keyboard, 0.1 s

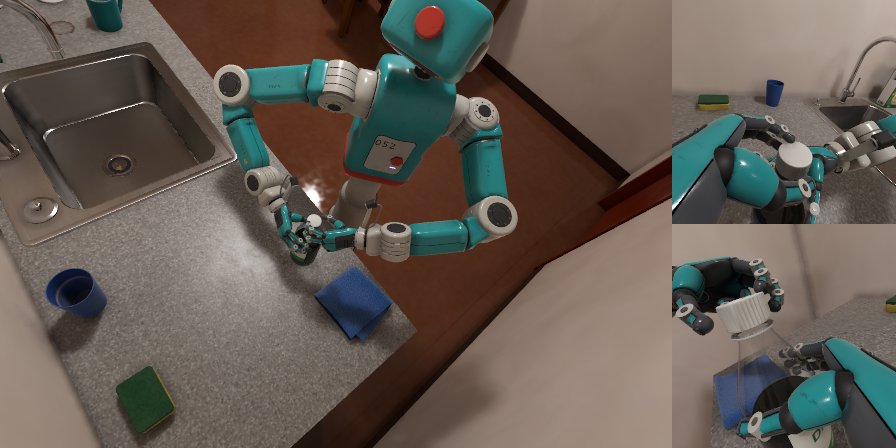R 96 676 358, 93 29 -24, -24 -3 -97, 58, tips 11 -5 82, 15 64 84, 4 61 84, -8 61 81, -19 59 72. L 97 608 357, -57 43 70, 78 1 63, 32, tips 9 -9 82, 17 -48 81, 1 -54 82, -6 -26 38, -14 -26 34. Camera 787, 19 85 50, 98 -22 0

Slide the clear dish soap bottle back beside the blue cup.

R> s1 x15 L> z22 thumb 0 -2 0 index -1 -4 -1 middle 1 4 0 ring 0 -1 2 little 1 0 2
